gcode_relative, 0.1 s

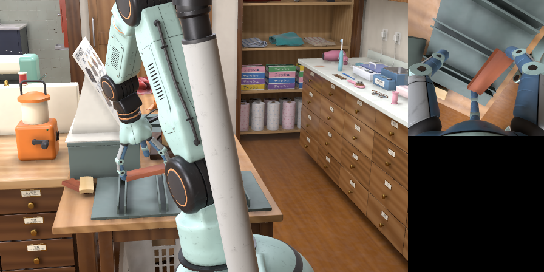R 113 -383 109, -21 -23 -95, -7 97 -22, 116, tips 0 -63 149, 61 30 147, -61 30 148. Base. Camera -26 1025 633, -1 -95 -30, -100 1 0

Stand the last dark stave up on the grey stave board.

G91 G1 X-3.4 Y-0.3 Z-7.0 A0.8 B1.5 C4.8 S101.6
